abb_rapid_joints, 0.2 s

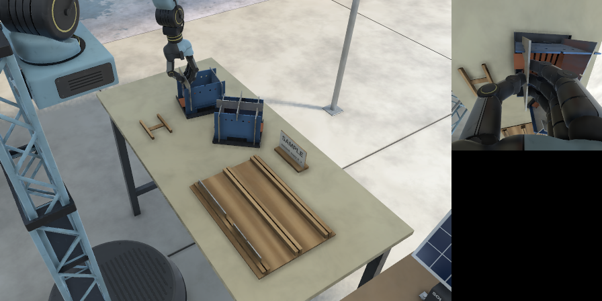R joints -39 63 -7 108 5 5 44, 581 306 1003, 12 -4 -99, 97 -22 13, 0, tips 0 -12 175, 30 8 177, 0 8 178, -30 9 177. Torso joints 895. Camera -106 -1020 1940, 41 61 -67, 83 -56 0
MoveAbsJ [-39.1,63.1,-7.1,108.0,5.0,4.8,44.3], vmax, fine, tool0;
g_MoveTo 0.0;
Set_thumb [0.0,-11.8,174.9];
Set_index [30.3,8.1,177.4];
Set_middle [0.0,8.1,177.9];
Set_ring [-30.3,8.8,177.2];
Set_torso [895.2];

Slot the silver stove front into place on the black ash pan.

MoveAbsJ [-38.9,65.2,-6.9,107.0,5.2,3.5,44.2], vmax, fine, tool0;
Set_thumb [0.0,11.7,162.3];
Set_index [30.3,-4.4,171.7];
Set_middle [0.0,-7.8,170.1];
Set_ring [-30.3,-3.2,172.1];
